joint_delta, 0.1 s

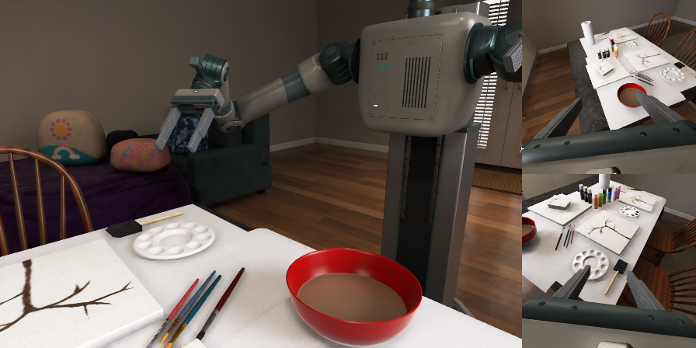R joints 40 56 -27 125 -123 77 25, 642 -296 184, 67 29 -68, 39 -92 0, 87. L joints 25 78 10 137 -100 78 34, 520 391 345, 76 -22 -61, -27 -96 2, 128. Torso joints 613. Camera 1027 439 327, -64 -72 -27, -74 67 -2

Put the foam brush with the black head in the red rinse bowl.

R502451454480407575592464 L500500501500500500500500
